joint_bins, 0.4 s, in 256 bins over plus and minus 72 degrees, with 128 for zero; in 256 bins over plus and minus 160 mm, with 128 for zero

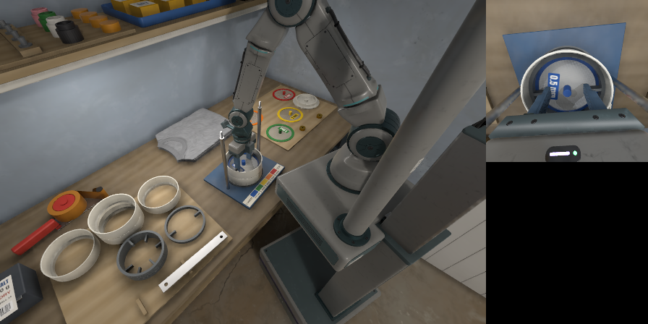R joints -34 37 3 128 -6 17 18, 366 235 80, -1 0 -100, 42 -91 0, 63. Torso joints 596. Base. Camera -195 511 736, 62 -30 -73, -47 -88 -3

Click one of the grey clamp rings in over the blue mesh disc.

129 125 129 129 128 131 128 115 128 128 128 128
